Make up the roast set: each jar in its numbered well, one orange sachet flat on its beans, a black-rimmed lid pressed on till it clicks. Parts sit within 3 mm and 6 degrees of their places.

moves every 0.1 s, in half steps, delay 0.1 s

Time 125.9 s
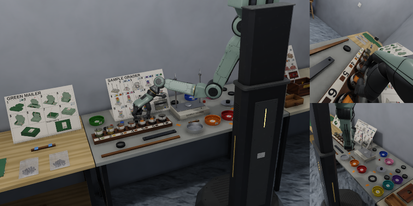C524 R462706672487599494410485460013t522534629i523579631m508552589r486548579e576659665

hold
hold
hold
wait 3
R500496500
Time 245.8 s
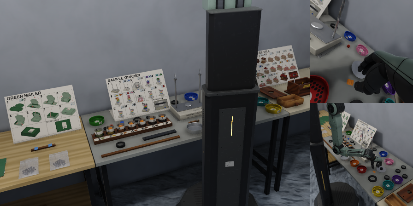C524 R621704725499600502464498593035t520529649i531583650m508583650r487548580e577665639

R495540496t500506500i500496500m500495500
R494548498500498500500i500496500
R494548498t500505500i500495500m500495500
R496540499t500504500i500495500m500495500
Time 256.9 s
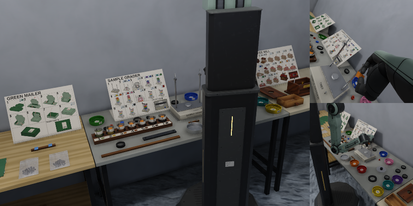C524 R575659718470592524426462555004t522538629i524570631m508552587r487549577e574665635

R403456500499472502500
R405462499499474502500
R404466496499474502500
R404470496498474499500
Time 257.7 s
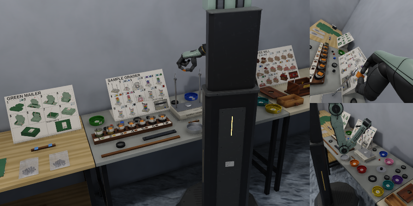C524 R533644716468594508408467522004t522538629i524570631m508552587r487549577e578665653

R401494485498480496500
R399498484499482494500
R397502480499482494500
R394506477499480494500
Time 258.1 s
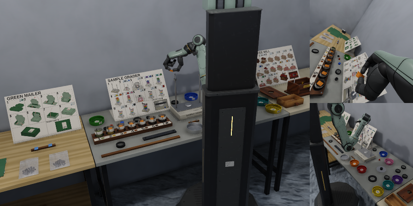C524 R511643712473596502404472508004t522538629i524570631m508552587r487549577e572663662

R388512475499480494500
R384518471501482493500
R383524465501484493500
R384528461502484494500
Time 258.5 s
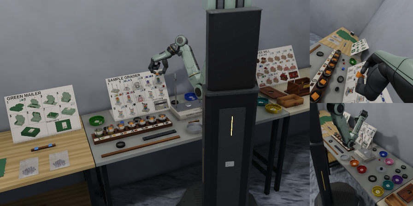C524 R484646706480598498402480493004t522538629i524570631m508552587r487549577e557659667

R386534459502484494500
R388540456502486494500
R393544453502488494500
R397548448503488497500
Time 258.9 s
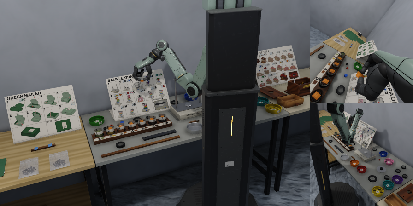C524 R462653698486599497403486482004t522538629i524570631m508552587r487549577e547657667

R400552445503490497500
R405558442501490498500
R408560439502490501500
R413564436502492501500
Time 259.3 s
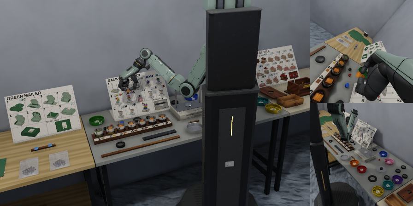C524 R440665686491600497404491474004t522538629i524570631m508552587r487549577e537654663

R417566434500494503500
R423570433501494506500
R427572431501494506500
R427572431501494506500
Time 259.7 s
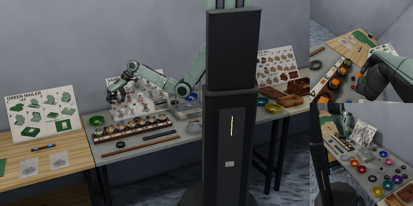C524 R422680672492600496406491468004t522538629i524570631m508552587r487549577e530652659

R427574431499494507500
R430570434499492507500
R439562442499492507500
R446552452498494506500
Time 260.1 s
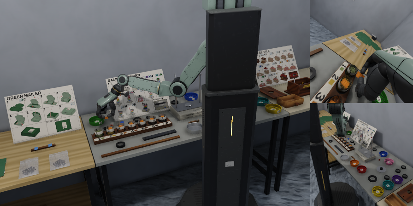C524 R406696657490599495408489463004t522538629i524570631m508552587r487549577e521647654

R457542464499496504500
R469528474499496504500
R484514484
hold
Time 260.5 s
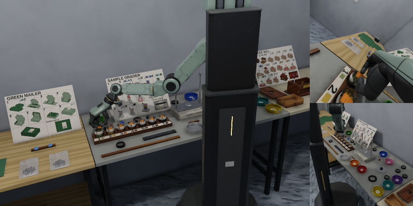C524 R397706649488599494410486459004t522538629i524570631m508552587r487549577e512640653

hold
hold
R500500503
hold
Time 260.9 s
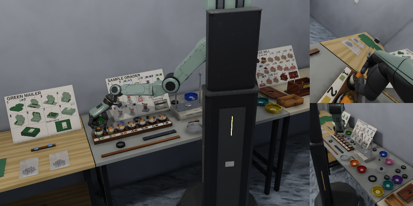C524 R396706648487599494410485459004t522538629i524570631m508552587r487549577e512640653

hold
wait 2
Ri500499500
Rt500499500i500501500
hold
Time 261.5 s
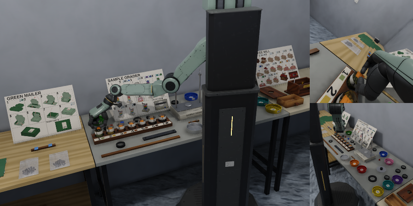C524 R396706649487599494410485459004t522538629i524570631m508552587r487549577e512640653

Rt500498500i500502500
Rt500497500i499505500m500500501r500500501
Rt500494500i499508500m500500502r500500502
Ri499508499
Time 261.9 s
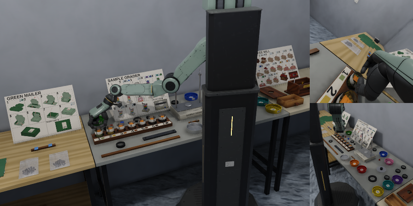C524 R396706649487599494410485459007t522536628i524572631m508552587r487549577e512640653

Rt500498500
Ri500502500r500500501
Rm500500501
hold
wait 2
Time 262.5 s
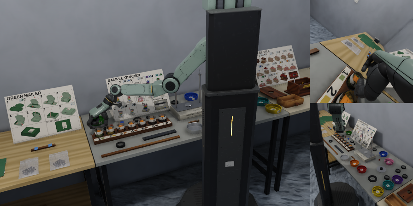C524 R396706649487599494410485459014t522533628i523580631m508552590r487549580e512640653

R500496500
R500488500
R496480505
R487474513
R477474518
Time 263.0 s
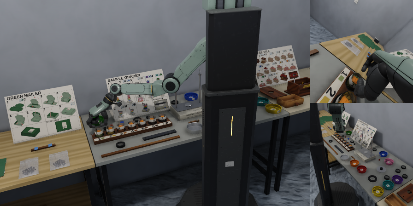C524 R396704649487599494410485459014t522532628i523580631m508552590r487549580e512640653

R475478518
R480486515
R491492508
hold
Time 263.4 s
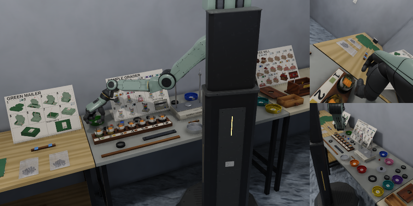C524 R391699653487599494410485459014t522533628i523580631m508552590r487549580e507635655

hold
hold
Rt500499502i500501503m500500501
Rt501493510i499510512m499501513
Rt501478519i501527519m498512537
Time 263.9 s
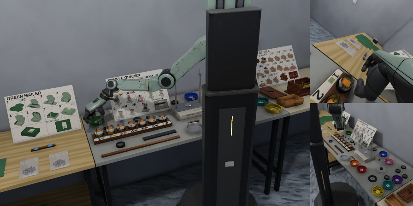C524 R391699653487599494410485459015t522532629i523581632m508552590r487549580e507635655

Rt499466517i504535514m499545553
Rt498466508i507530504m501569542
Rt498478500i507515499m502549520
Rt498490498i504507499m502527502
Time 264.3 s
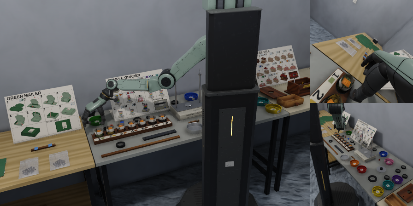C524 R391699653487599494410485459090t522498649i527618650m506595647r487549580e507635655

Rt498496499m501512500
hold
Rt500499500m500504500
hold
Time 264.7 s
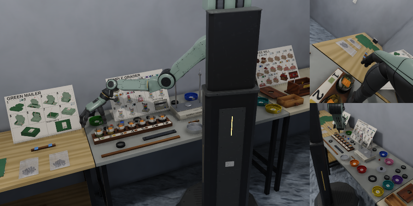C524 R391699653487599494410485459115t519487647i531626649m508625650r487549580e507635655

R507488501500502500500t500508501i500497501m500497500
R517468501500506500500t500511501i500493501m500493500
R530454502501508498500t500512501i500490501m500490500
R543448502501508498500i500490500m500490500
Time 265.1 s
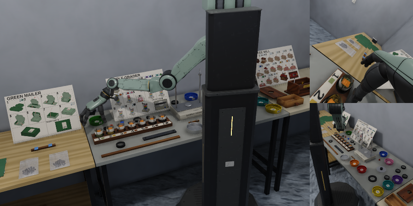C524 R393694653487599494409485462106t519495648i530619651m508620650r487549580e512640654

R550450503501506498500t500506500i500491499m500490500
R557448503501506498500i500492500m500495500
R565446507500506497500t500502498i500497500m500495500
R575444510500504497500t500501500i500498500m500496500
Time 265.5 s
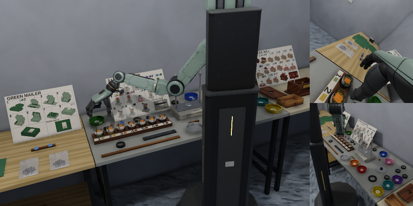C524 R403684654486599496407486466087t520503649i530608650m508610650r487549580e520646653

R582442511498504499500i500501500m500500499
R588444513498504499500t500507501i500497500m500498500r500500499
R590450517500504497500t500500499i501500500m500499500r500499500
R590454520t500500499
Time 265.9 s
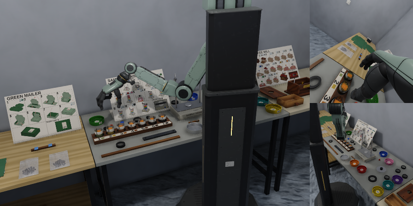C524 R421671656485599496406485470083t520505649i530607650m508608650r487549579e532654652

R593456523500504497500t500508500i500495500m500494500r500500498
R596460525t500501500i499500500m500499500r500501500
R596466528498504499500t500499500i500501500m500501500r500500501
R595472532498506499500
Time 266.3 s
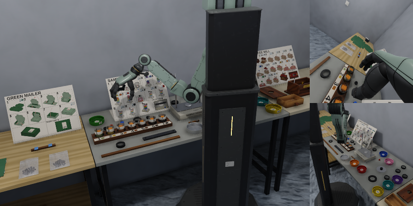C524 R441661661485599497405485473074t520511649i531604650m508603650r487548578e543659652

R597476537498506499500
R597480539498506499500t500499500
R595484542498506499500
R594488547498508499500
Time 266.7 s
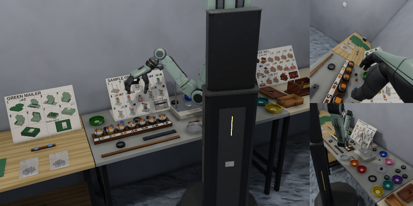C524 R465655670483598496404483479080t519507649i531606650m508606650r487548580e559663652

R593492551500510500500
R593494554501512498500
R590496557500514497500
R585498560500518497500
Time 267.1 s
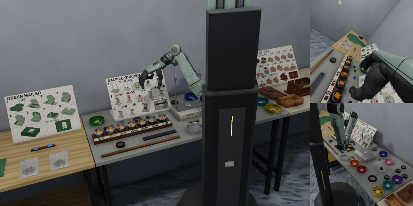C524 R484653680481598498403481486080t519507649i531606650m508606650r487548580e566664651

R584498565501520498500
R581500568500522497500
R578500572500524497500
R571500577501528496500
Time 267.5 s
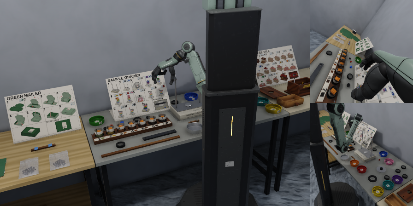C524 R502652694481598500402481501080t519506649i531606650m508606650r487548580e573665649

R568502580501532493500
R564502582501534493500
R557500581499536494500
R550500581499536494500
